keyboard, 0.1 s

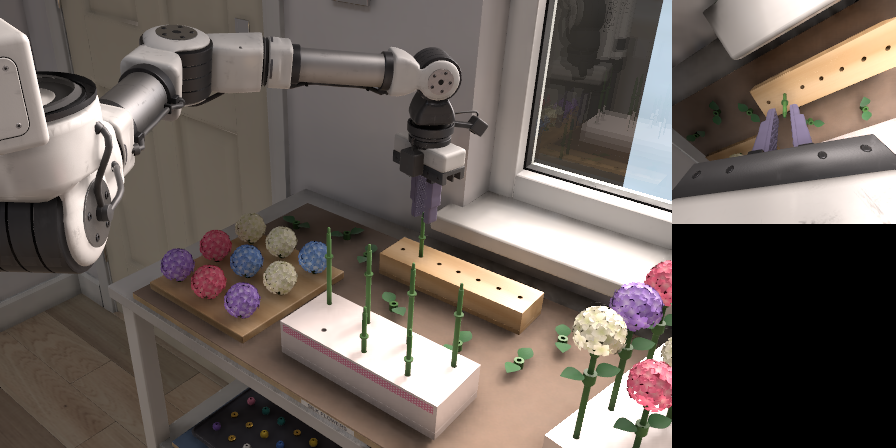R 140 523 990, -1 100 1, 60 1 -80, 18. Base. Camera 1408, 0 48 88, 100 0 0

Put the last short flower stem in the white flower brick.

> a1 f7
